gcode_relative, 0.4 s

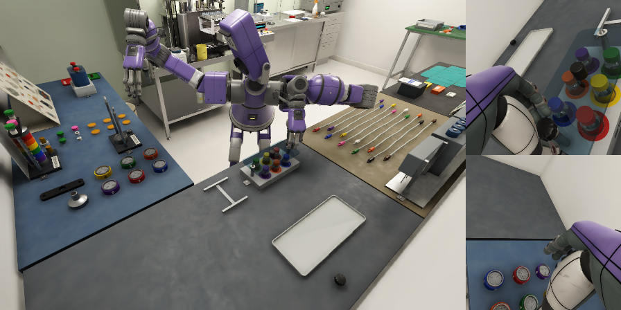R 402 -418 307, 0 0 -100, 100 0 0, 96, tips 15 -12 123, 21 106 124, 4 106 125, -13 107 122. L 419 145 99, 0 -1 -100, -100 -8 0, 34, tips 15 -22 125, 24 -71 125, 6 -71 125, -10 -40 66. Base. Camera 1198 -40 672, -77 -4 -64, -7 100 1

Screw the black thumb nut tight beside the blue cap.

T2 G91 G1 X0.2 Y0.4 Z0.4 A0.0 B-0.1 C46.4 S33.4
